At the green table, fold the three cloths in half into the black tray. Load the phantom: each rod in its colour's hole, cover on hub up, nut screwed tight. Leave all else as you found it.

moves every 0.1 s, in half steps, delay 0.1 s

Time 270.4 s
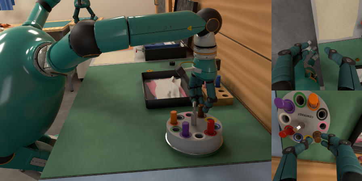C524 R542582405499600503472497596022t500480645i512519646m488519646e468530399 L424549607500600501599500483042t500530646i512471647m488471646e361523632

R500466500
R498458500
R500452502
R505452515500502500500
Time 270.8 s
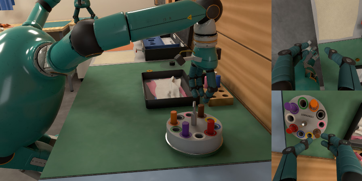C524 R542573405500600503471497596022t500480645i512519646m488519646e469529400 L424549607500600501599500483042t500530646i512471647m488471646e361523632

R511460533500504502500
R519480553500508502500
R523496571498510500500
R526502577498510500500
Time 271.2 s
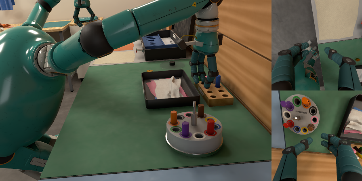C524 R546568416499600502477498597022t500480645i512519646m488519646e476532404 L424549607500600501599500483042t500530646i512471647m488471646e361523632

R524504577500510500500
R526504577500510500500
R526502577498510500500
R524504575500510500500
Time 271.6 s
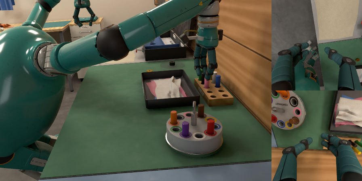C524 R551568433500600501484499599022t500480645i512519646m488519646e486537411 L424549607500600501599500483042t500530646i512471647m488471646e361523632

R524506575500510500500
R523508571498508500500
R522512566498506500500
R521516562500506500500
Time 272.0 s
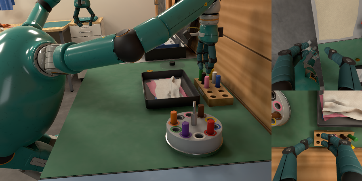C524 R557570449500600500491500600022t500480645i512519646m488519646e494541421 L424549607500600501599500483042t500530646i512471647m488471646e361523632

R520518560500504500500
R518518557500504500500
R519520555500504500500
R517524551500504500500e515506534
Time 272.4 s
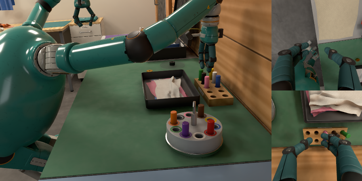C524 R561574461499600500494500600022t500480645i512519646m488519646e500545430 L424549607500600501599500483042t500530646i512471647m488471646e361523632

R513526544500504500500
R509524526
R504522509
R500518500
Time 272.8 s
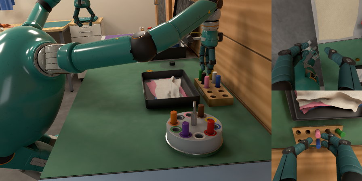C524 R563580468499600500496500600022t500480645i512519646m488519646e502546434 L424549607500600501599500483042t500530646i512471647m488471646e361523632

R498514500
R500506500
hold
hold
hold
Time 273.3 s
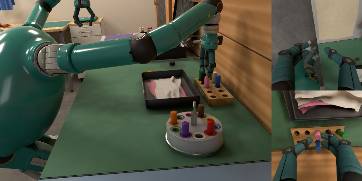C524 R563581468500600500496500600022t500480645i512519646m488519646e502547433 L424549607500600501599500483042t500530646i512471647m488471646e361523632

R500504500
R502508500
R502510502500500498500
R502514502
R500516500
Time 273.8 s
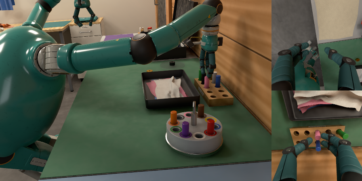C524 R563583468500600500496500600022t500480645i512519646m488519646e502548433 L424549607500600501599500483042t500530646i512471647m488471646e361523632

R500518500
R500518500
R500514500
R500512500
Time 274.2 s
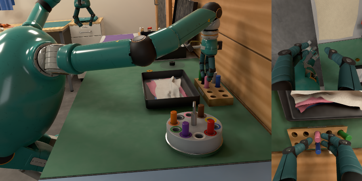C524 R563587468500600500496500600022t500480645i512519646m488519646e501549432 L424549607500600501599500483042t500530646i512471647m488471646e361523632

R500508500
R500504500
hold
hold
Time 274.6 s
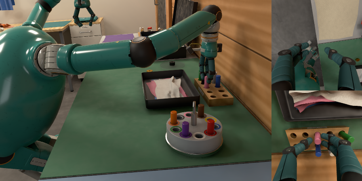C524 R563588468500600500496500600022t500480645i512519646m488519646e501549431 L424549607500600501599500483042t500530646i512471647m488471646e361523632

Rt500504500i500497500m500496500
Rt500505500i500496500m500495500
Rt500505500
Rt500505500i500496500m500495500
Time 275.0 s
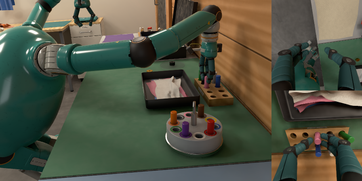C524 R563588468500600500496500600016t500484645i512516646m488516647e501549431 L424549607500600501599500483042t500530646i512471647m488471646e361523632

Rt500505500i500496500m500495500
Rt500505500i500496500m500495500
Rt500502499i500499500m500499499
Rt500507497i500496498m500496498
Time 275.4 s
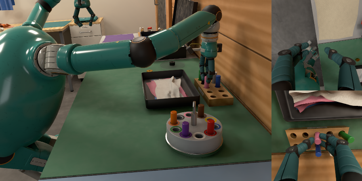C524 R563588468500600500496500600010t500486646i512514647m488513647e501549431 L424549607500600501599500483042t500530646i512471647m488471646e361523632

Rt500511494i500492496m500492496
Rt500513494i500490496m500490496
hold
hold
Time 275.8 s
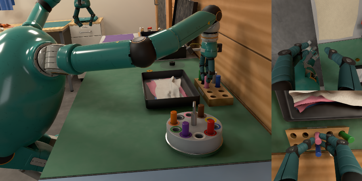C524 R564588468500600500496500600008t500488645i512514646m488512646e501549431 L424549607500600501599500483042t500530646i512471647m488471646e361523632

R500494500
R500488500
R500482500
R500478500
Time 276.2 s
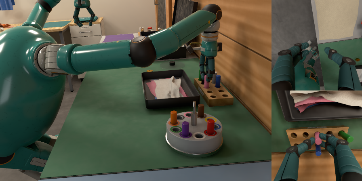C524 R563587468500600500496500600007t500488645i512514646m488512646e501549432 L424549607500600501599500483042t500530646i512471647m488471646e361523632

R500472500
R500468500
R501466488
R501462476
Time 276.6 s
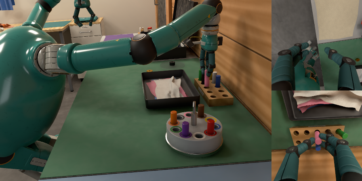C524 R563580468500600500496500600007t500488645i512514646m488512646e502546433 L424549607500600501599500483042t500530646i512471647m488471646e361523632

R498462463
R494464454498502500500
R484470443498508500500
R473478437500516500500
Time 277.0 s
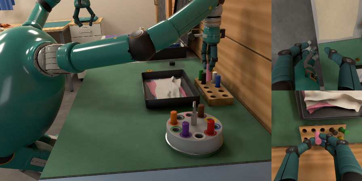C524 R562572459501600500497500600007t500488645i512514646m488512646e499543429 L424549607500600501599500483042t500530646i512471647m488471646e361523632

R466486433500518500500
R461490434500518500500
R461490434502520500500
R461490434502520500500
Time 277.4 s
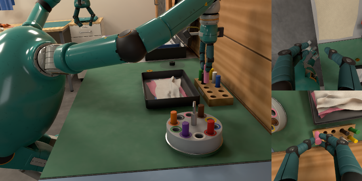C524 R554569444501600500511500599007t500488645i512514646m488512646e490539415 L424549607500600500599500483042t500530646i512471647m488471646e361523632

R461492434500520500500
R461494434500518500500
R464496439502516500500
R467498444502516500500e450476468
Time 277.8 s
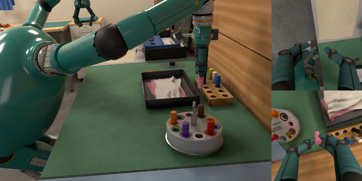C524 R546568430501600501525499597007t500488645i512514646m488511646e477531405 L424549607500600500599500483042t500530646i512471647m488471646e361523632

R471500446500516500500e453480473
R471500446500516500500e454482476
R469500446500516500500e454484478
R468502448500514500500
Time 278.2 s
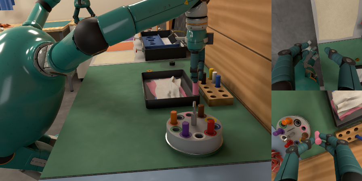C524 R539568418502600501537498593007t500488645i512514646m488511646e467527399 L424549607500600501599500483042t500530646i512471647m488471646e361523632

R470504450502514500500i500489496
R475508456502514500500
R486518472500508500500
R496526491
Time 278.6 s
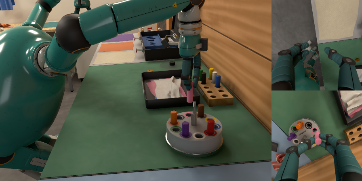C524 R533569408502600502546497589007t500488645i512513646m488511646e460525397 L424549607500600501599500483042t500530646i512471647m488471646e361523632

R498528500
R500526500
R500518500
R500514500
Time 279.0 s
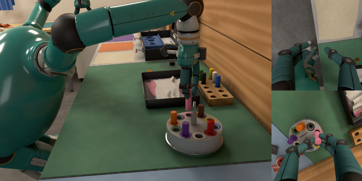C524 R532575407502600502547497588007t500488645i512513646m488511646e458525396 L424549607500600501599500483042t500530646i512471647m488471646e361523632

hold
hold
hold
R500502500
R502504500
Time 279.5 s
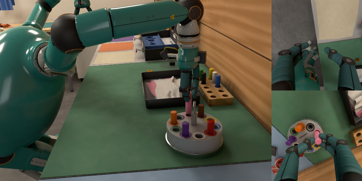C524 R532577407502600502547497588007t500488645i512513646m488511646e458525396 L424549607500600501599500483042t500530646i512471647m488471646e361523632

R502506500
R502508500502500498500
R502508500
R502506498
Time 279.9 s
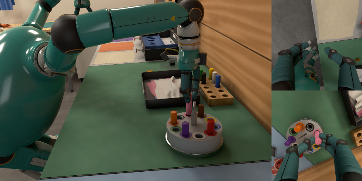C524 R533578407502600503547496588007t500488645i512513646m488511646e458525396 L424549607500600501599500483042t500530646i512471647m488471646e361523632

R500506500
R500506500
R500506500
R500506500
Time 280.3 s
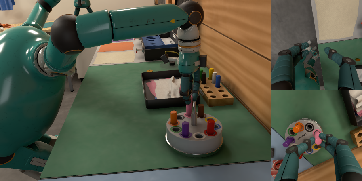C524 R533580407503600503546496588007t500488645i512513646m488511646e458526396 L424549607500600501599500483042t500530646i512471647m488471646e361523632

R500506500
R500506500
R500506500
R500508500
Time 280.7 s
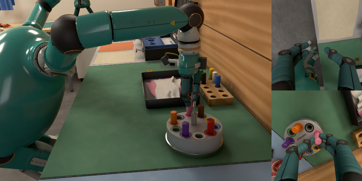C524 R533581407503600503546496588007t500488645i512513646m488511646e458526396 L424549607500600501599500483042t500530646i512471647m488471646e361523632

R500508500
R500506500
R500506500
R500506500
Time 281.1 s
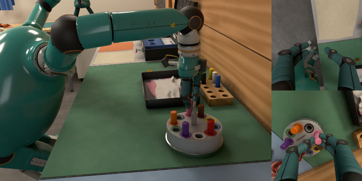C524 R533583407503600503546496588007t500488645i512513646m488511646e458526396 L424549607500600501599500483042t500530646i512471647m488471646e361523632

R500506500
R500506500
R500508500
R500508500
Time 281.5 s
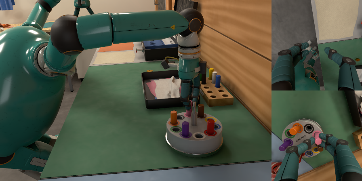C524 R533584407503600503546496588007t500488645i512513646m488511646e458526396 L424549607500600501599500483042t500530646i512471647m488471646e361523632

R500506500
R500506500
R500506500
R500506500
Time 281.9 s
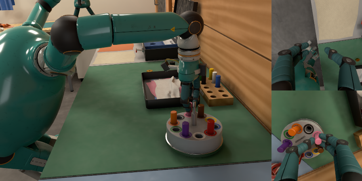C524 R533586407503600503547496588007t500488645i512513646m488511646e458526395 L424549607500600501599500483042t500530646i512471647m488471646e361523632

R500508500
R500508502
R500500500
hold
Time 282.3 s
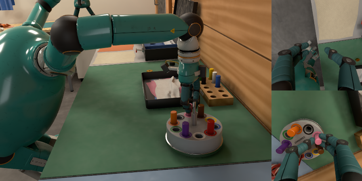C524 R533586407503600503547496588007t500488645i512513646m488511646e458526395 L424549607500600501599500483042t500530646i512471647m488471646e361523632

hold
hold
Rt500510496
hold
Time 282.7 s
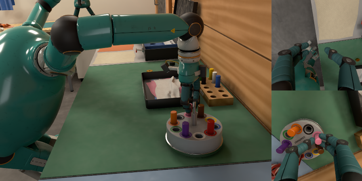C524 R533586407503600503546496588007t500488645i512513646m488511646e458526396 L424549607500600501599500483042t500530646i512471647m488471646e361523632

Rt500508497i500492497m500494498
R498500502t500503499i500497499m500498499
Rt500499500i500501500m500501500
Rt500498500i500502500m500502500
Rt500497500i500503500m500503500
Rt500496500i500504500m500504500
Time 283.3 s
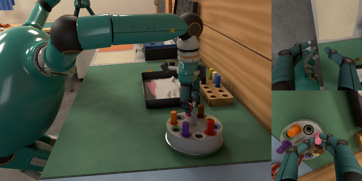C524 R533586407503600503546496588011t500486645i512515646m488513646e458526395 L424549607500600501599500483042t500530646i512471647m488471646e361523632

Ri500504500m500504500
Rt500497500i500502500m500504500
Rt500497500
hold
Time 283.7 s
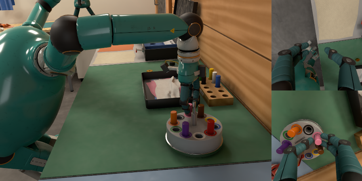C524 R533586407503600503546496588019t500482645i512519646m488518646e458526395 L424549607500600501599500483042t500530646i512471647m488471646e361523632

hold
hold
R502496498
R502490498
R500484500m500501500
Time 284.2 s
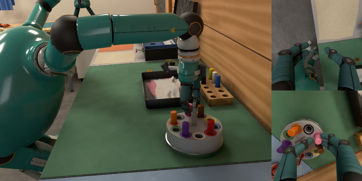C524 R533585407503600503546496588021t500480645i512519646m488518646e458526396 L424549607500600501599500483042t500530646i512471647m488471646e361523632

R500478500
R500470498
R502466498
R500458500
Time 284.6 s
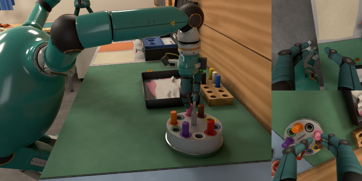C524 R533580407503600503547496588022t500480645i512519646m488519646e458525396 L424549607500600501599500483042t500530646i512471647m488471646e361523632

R502452502
R507452514500496502500
R517460526500492502500
R531478544498488500500
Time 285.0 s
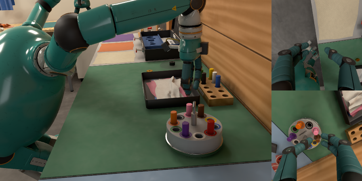C524 R535569410502600503544497590022t500480645i512519646m488519646e462525398 L424549607500600501599500483042t500530646i512471647m488471646e361523632

R540496560498484500500
R543504567500482502500
R545504567500480502500
R545502567498480500500
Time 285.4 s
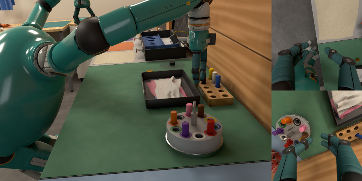C524 R544568424501600502531498595022t500480645i512519646m488519646e475531404 L424549607500600501599500483042t500530646i512471647m488471646e361523632

R545502567498482500500
R545502567500482500500
R545504567500480500500
R543506567498480500500
